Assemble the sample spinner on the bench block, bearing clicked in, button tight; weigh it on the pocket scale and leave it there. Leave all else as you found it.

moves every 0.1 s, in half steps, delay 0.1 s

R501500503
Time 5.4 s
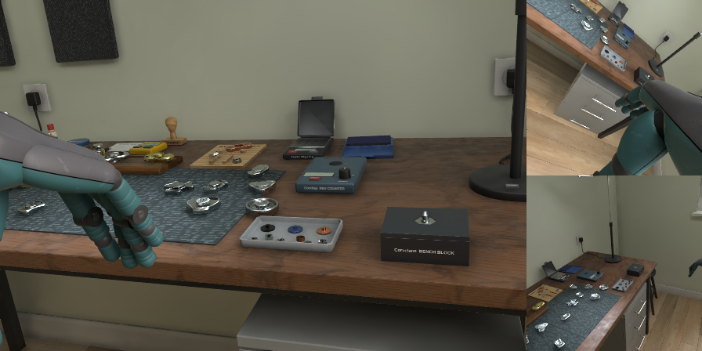C519 R458544333500600500549500587093t515490622i521603619m504605623r487605619l472601598e426505308

Rm500499500
Ri498500500m500485501r500493502l500498501
Ri496500500m500461494r500464501l501481507
Ri495500500m501443477r501442485l504457503
Rm502450466r503440464l509440482
Rm502472471r504463462l509453467
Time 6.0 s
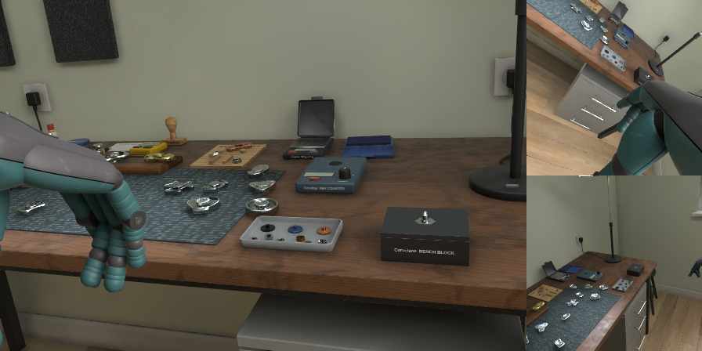C519 R458544333500600500549500587074t515490622i517603619m505554610r487556614l474569605e426505308

Rm501490485r503485473
Rm501497494r501497492l502495488
Rr500499497l502499498
Rr500500498l501499497 B503499500
Rl501499497 B509496500
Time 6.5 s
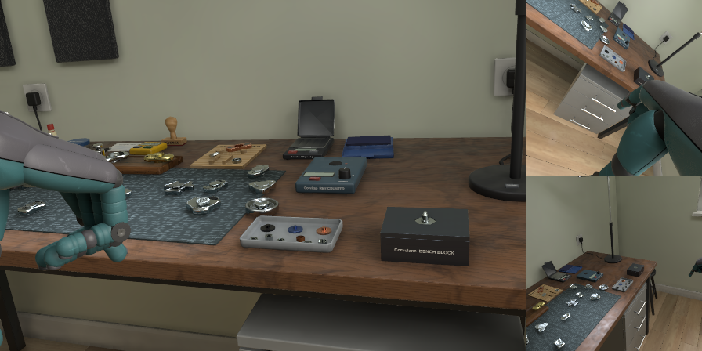C519 R459544333500600500549500587065t515490622i516603619m507536587r491532582l481533574e426505308

B519492500
Rr500500498l501500499 B529488499
B537485499
B545482499
R500500500 B551479499
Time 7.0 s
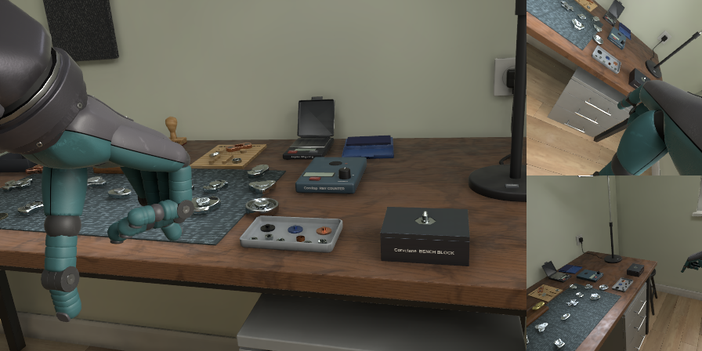C519 R470544342500600500549500587065t515490622i516603619m507536587r491532579l482532571e436505316

B557476499
B561475500
B564474499
B565474499
B564474499
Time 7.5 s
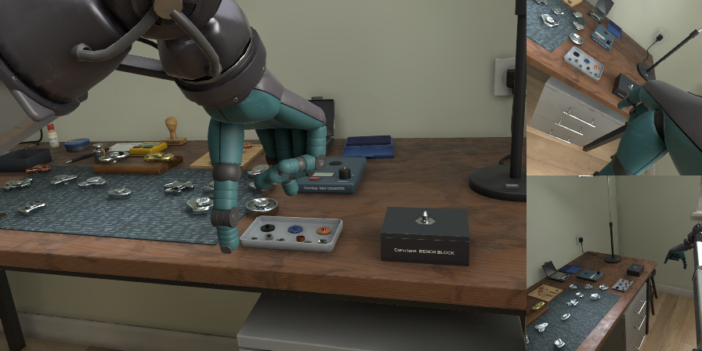C519 R497544363500600500549500587065t515490622i516603619m507536587r491532579l482532571e462505336

B562474499
B559476499
B553479499
B547481500
B540483500
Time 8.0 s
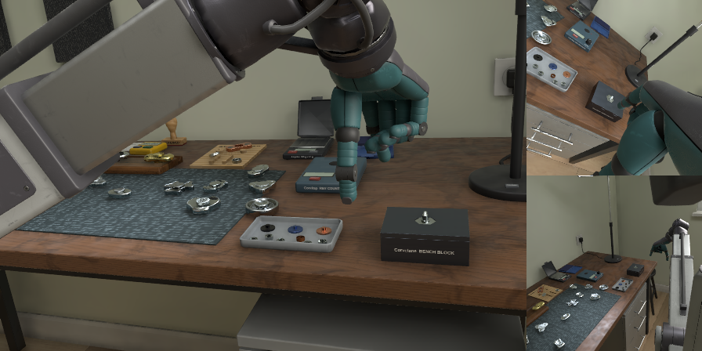C519 R521544381500600499550501587065t515490622i516603619m507536587r491532579l482532571e488505356

B531487499
B521492499
B512495500
hold
hold
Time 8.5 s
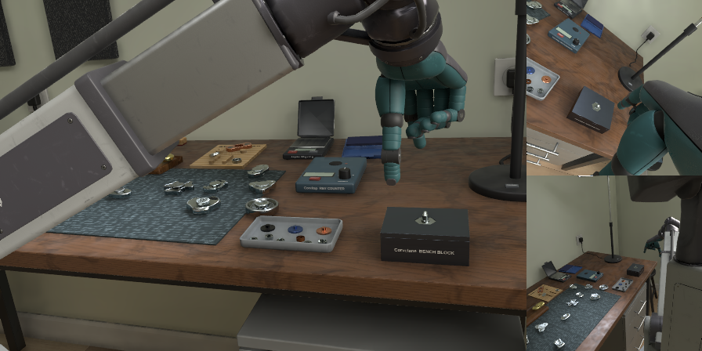C519 R534544391500600499550501587065t515490622i516603619m507536587r491532579l482532571e501505366

hold
hold
hold
R496502523t500504500i500497501
R491506544t500507500i499494502
R485510568t500510500i499491502
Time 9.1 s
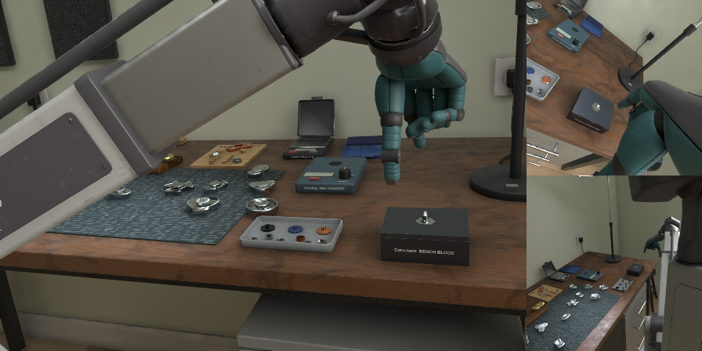C519 R533544392500600500550500587063t515491622i516603619m507536587r491532579l482532571e500505367

R479512585t500510500i499490502
R477512599499500502500t500510496i500491498
R478512602t500511489i500491493
R477514606497500501500t500510487i500491488
R477514606t501509489i501491486
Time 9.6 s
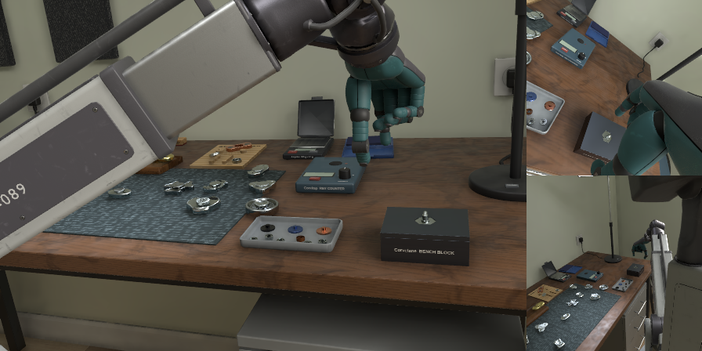C519 R528547414499600499550502587039t515508618i515587619m507536587r491532579l482532571e496507386

R477514606499502502500t501509493i502491491
R478514604499502502500t501509495i502491496
R477514606t501505498i501497499
R477514606499500502500t500504498i500497499
R477514606497500501500i500496499m500500499r500499499
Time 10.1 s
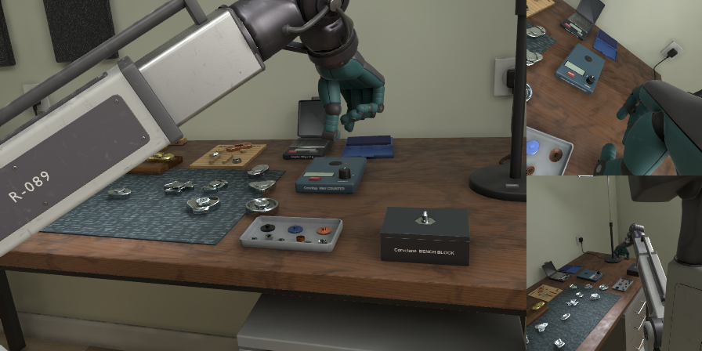C519 R522550438498600496551504586019t517521605i517574606m507536587r491532579l482532571e491510409

R478514604497500501500t500507498i501491497m500499497r500499496l501500497
R478514604499500502500t500501500i500499500m499500500r500500499l501500500
R478514604499500502500t501499500m500501501l500500501
R478516604499502502500t500497501m500501502
R478516604499502502500
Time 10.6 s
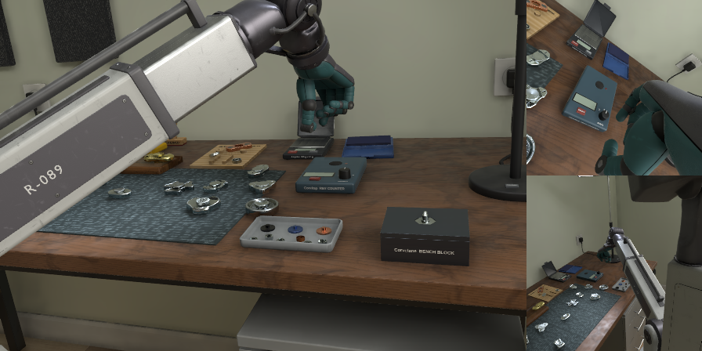C519 R515554469497600493551507586013t517525604i517570605m506536586r491531578l482532570e487512434

R477514606499500502500
R478514604497500501500
R478516602
R478520602499500502500
R478528602499500502500
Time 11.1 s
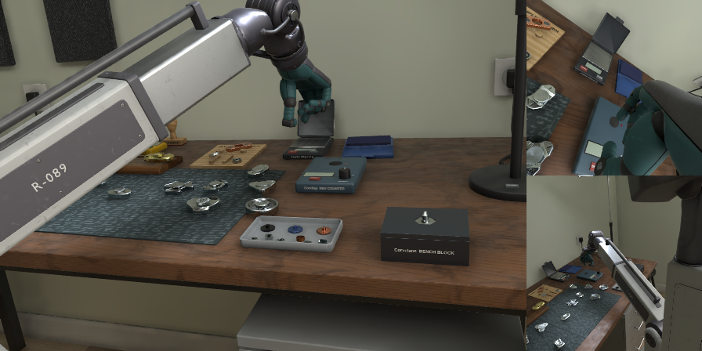C519 R509558496495599491551510585015t517524604i517571605m506536587r491532578l482532570e483514459

R480534598499500502500
R480542594
R480548590500500500500
R483548578500502500500
R487544564
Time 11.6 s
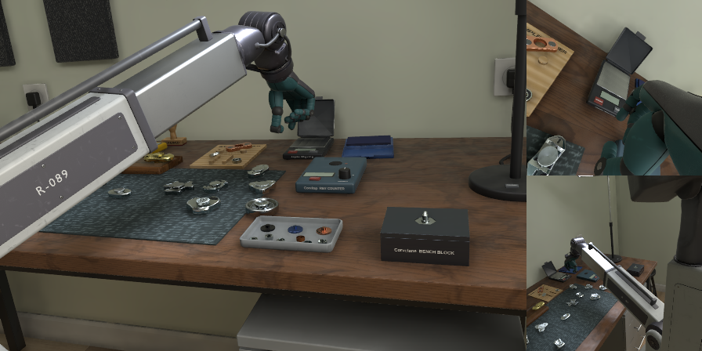C519 R503568522494599489551512585015t517524604i517571605m506536587r491532578l482532570e480522482

R490534546
R494524532
R497512516
hold
hold
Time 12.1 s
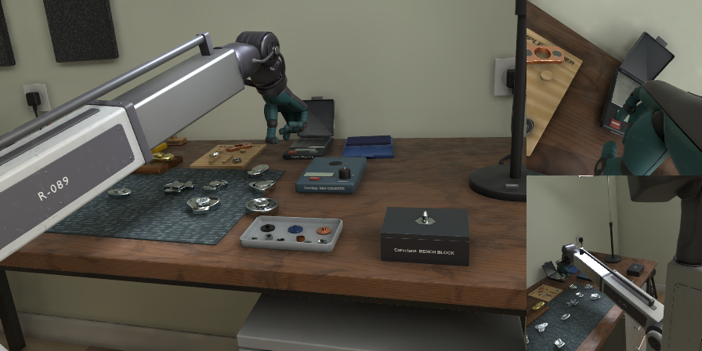C519 R500576533494599489552512585015t517524604i517571605m506536587r491532578l482532570e478528493

hold
hold
hold
R504500500
hold
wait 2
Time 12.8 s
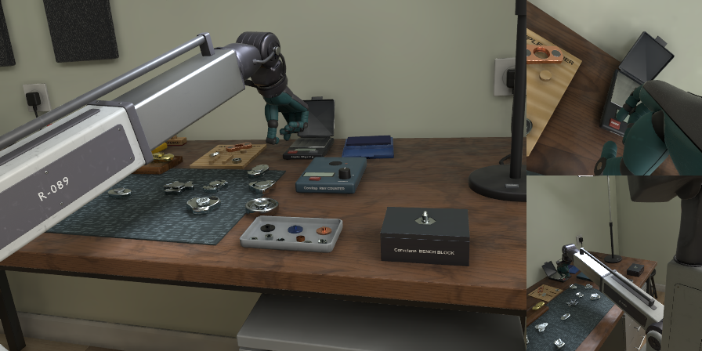C519 R500576533494599490552512585015t517524604i517571605m506536587r491532578l482532570e479528493

R502502501
R504506500
R507508499
R508508497
R508508497
R507508499
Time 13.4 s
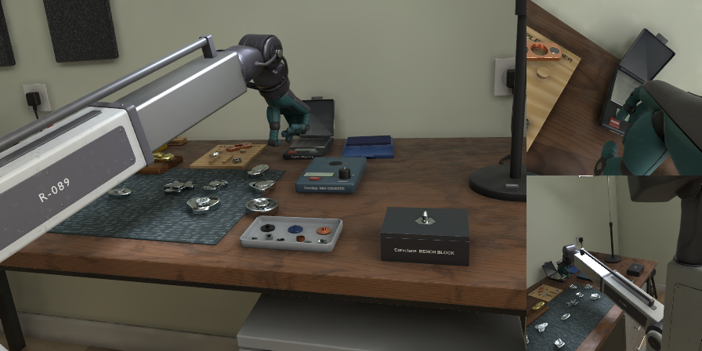C519 R502577533494599490552512585015t517524604i517571605m506536587r491532578l482532570e480529492

R507508499
R507506499
R505506498
R503508499
R502508501
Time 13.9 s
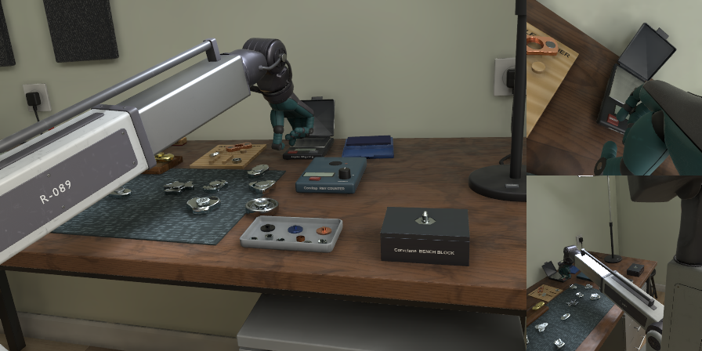C519 R503579532494599490552512585015t517524604i517571605m506536587r491532578l482532570e481531492

R502508501
R500508500
R500506500
R500506500
R500506500
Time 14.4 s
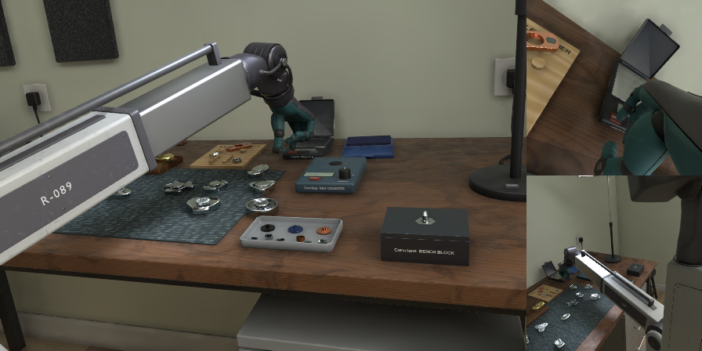C519 R503581532494599490552512585015t517524604i517571605m506536587r491532578l482532570e481533492

R500506500
R502506501
R502508501
R500508500i500501501
R500500500
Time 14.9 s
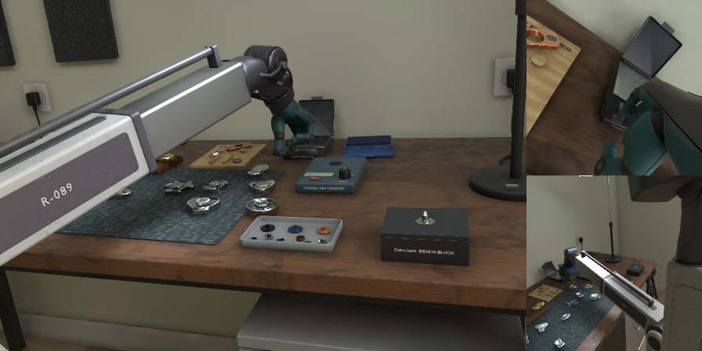C519 R503582532494599490552512585015t517524604i517571604m506536587r491532578l482532570e481534492

hold
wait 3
Ri499502502
hold
R502496501
R502488501
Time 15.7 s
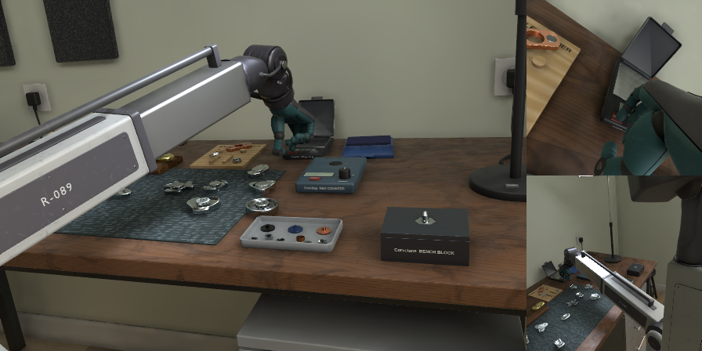C519 R503582532494599490552512585015t517524604i517571606m506536587r491532578l482532570e481534492

R502476501
R500468500i500500499
R500476500
Ri500499499
hold
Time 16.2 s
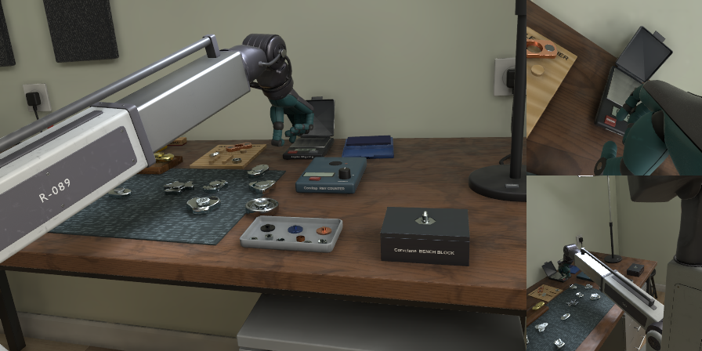C519 R503576532494599490552512585016t517524604i517573606m506536587r491532578l482532570e481529492

hold
R499486502500496500500t500497500i500503499
R494472508500492500500t500496501i500504499
R485462519502482501500
R475462532504468500500
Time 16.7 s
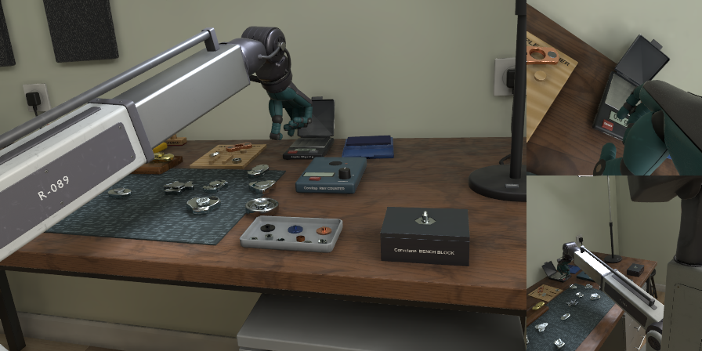C519 R503573533494599490549512586019t517521605i517575605m506536587r491532578l482532570e481526493

R462472546505458498500
R452486559505454498500
R447496564506450501500
R445500565506446501500
R447500564508446501500
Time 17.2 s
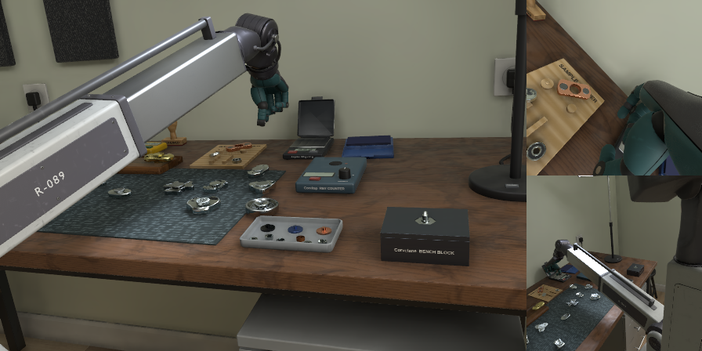C519 R491567547499600493510508599022t517520605i517576605m506536587r491532578l482532570e479522501

R447502564508446501500
R452514558507448503500
R457528551507450503500
R471540535505456502500
R482542520505462502500
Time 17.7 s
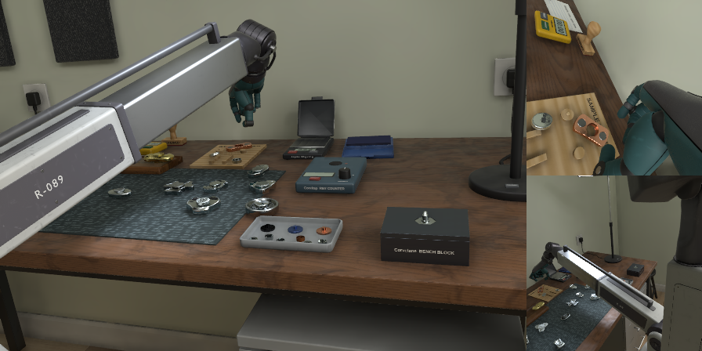C519 R478571563501600498463502593022t517520605i517576605m506536587r491532578l482532570e479525516

R491536509503476503500
R498528505501488503500
R499514502
hold
hold
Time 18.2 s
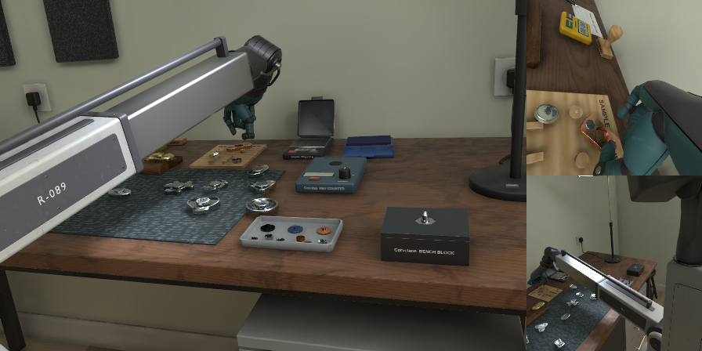C519 R476578565499600500449500586022t517520605i517576605m506536587r491532578l482532570e482533521

R502500501
Rt500502499i500499500
R503504499i500498500m500500499
R503508497t500508498i501492498m500499497r500499497l501500498
R504510495t500501500i500499500m499500500r500499500l501500500
R503510497t500499501m500500501
R503510499r500500501
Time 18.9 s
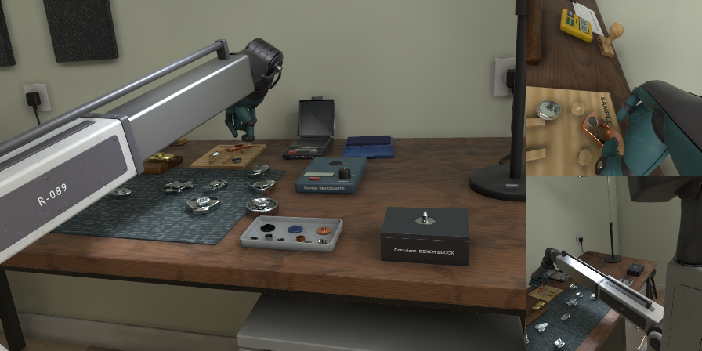C519 R476580564499600500449500586015t517524604i517572604m506536586r492531577l482532570e482534521

R501510498t500498500
R501510498
R500510500501500498500
R502510501
R502510501
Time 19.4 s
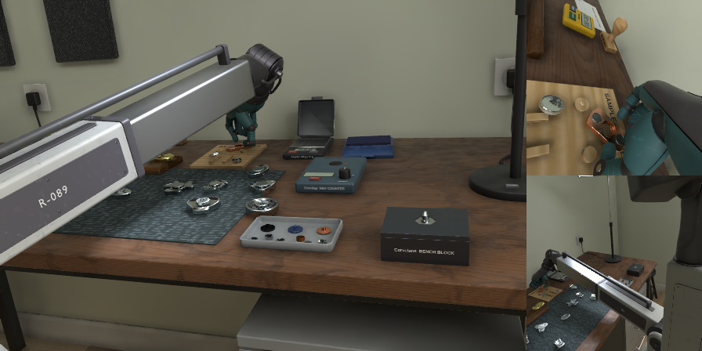C519 R476583564500600500449500586019t517522605i517574605m506536587r492531578l482532570e482536521

hold
R500504500
R500504500
R500504500
R501504498
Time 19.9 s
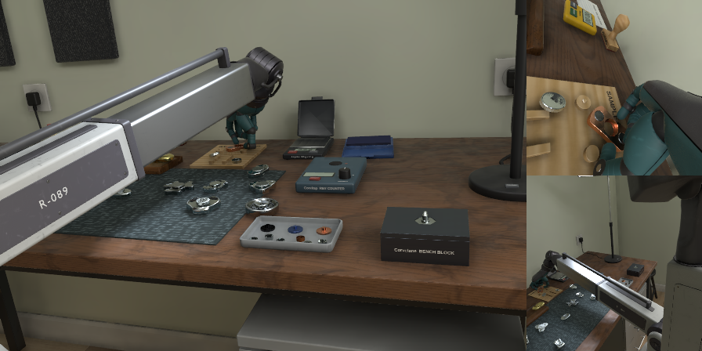C519 R476585565500600500449500586019t517522605i517574605m506536587r492531578l482532570e482538521

R501504498
hold
R502504501
hold
R500500500
hold
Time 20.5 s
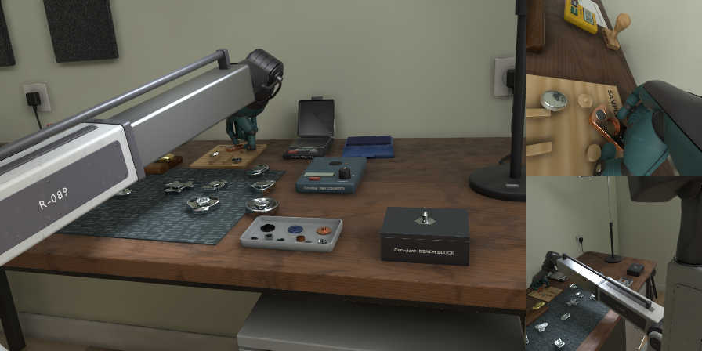C519 R476585564500600500449500586019t517522605i517574605m506536587r492531578l482532570e482539521

hold
Ri500500501
Ri499500501
hold
Rt500501500
Rt500504499i500496500
Rt501505499i501495500
hold
R503502499t501503500i501495500
Rt499498500i500495499
Rt499499500i500499499
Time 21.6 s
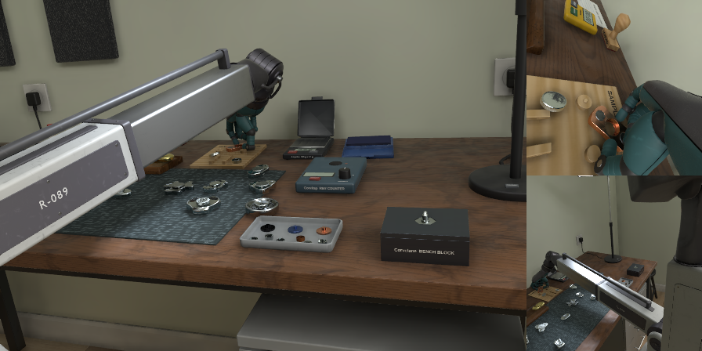C519 R476585565500600500449500586012t517525604i517570606m506536587r492531578l482532570e482539521

Rt500503499i501495498m500499498r500500497l501500499
Rt501508498i502492497m500498496r500499496l501499497
Rt501509497i502490496m500498496r500499496l502499496
R500502500t501509497i502489496m500498496r500499496l502499496
Rt501510497m500498496r500499496l502500496
Ri501490496m500499496r500499496l501499496
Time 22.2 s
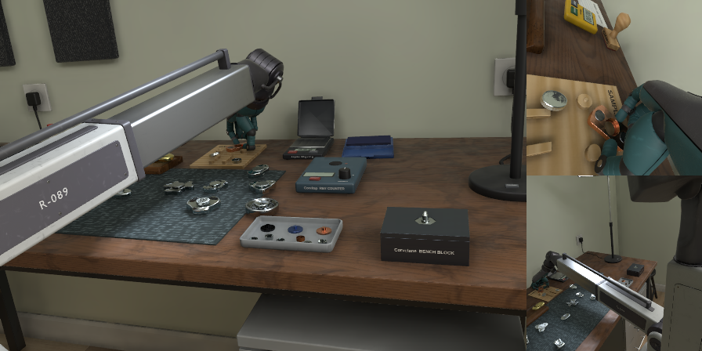C519 R476585564500600500449500586010t517526604i518568605m507534582r492530574l483531566e482539521

Rm500499496r500499496l501499496
Rm500499496r500499496l500500497
Rt501510496m500499496r500499496
Rm500499496r500499496l500501498
Rm500500496r500499496
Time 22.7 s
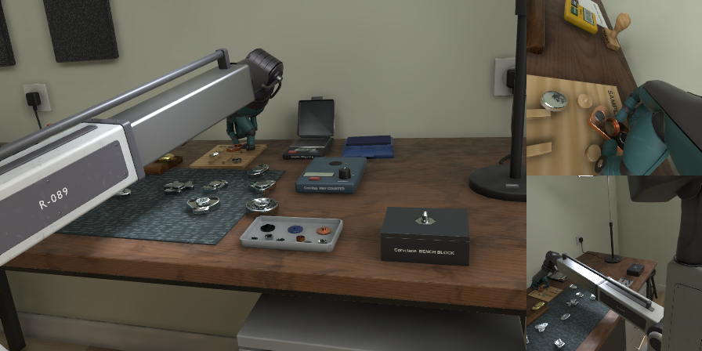C519 R476585564500600500449500586009t517526604i518568605m507532575r492528568l483530560e482539521

hold
Rm500501498r500500497l500501498
Rm500501498
hold
R502500501r500501498l501500500
R502494501
R500488500
R500482500
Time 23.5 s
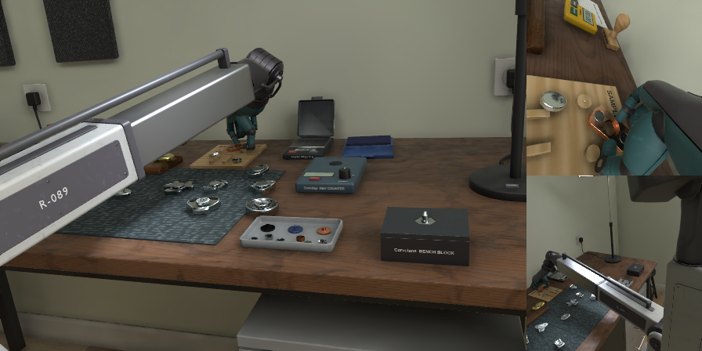C519 R476585564500600500449500586009t517526605i518567604m507533570r492529564l483531556e482538521

R500478500
R503478499
R503482499
hold
hold
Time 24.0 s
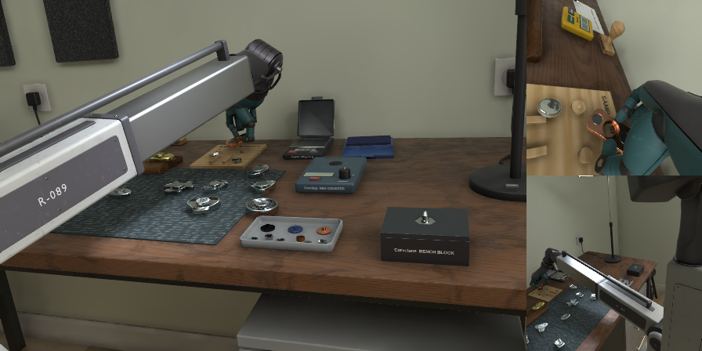C519 R476580564500600500449500586009t517526605i518567604m507533570r492529564l483531556e482534521

R500500500
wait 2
R502480495
R506460487t501510494i501492497
R514444473
R521440457499502502500
